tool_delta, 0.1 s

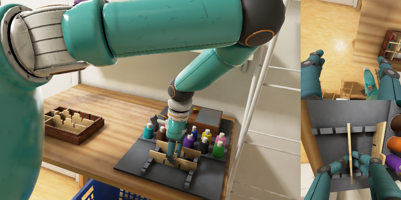R 108 454 647, 2 100 7, 35 -8 93, 2, tips 0 -11 146, 12 8 147, -12 8 147. L -580 289 956, 0 100 0, 96 0 -27, 126, tips 0 75 145, 12 -74 147, -12 -74 147. Base. Camera 498, 3 38 92, 100 -8 0

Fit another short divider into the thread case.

R500500499500500500498t500525485i500481489m500482490 L500500500
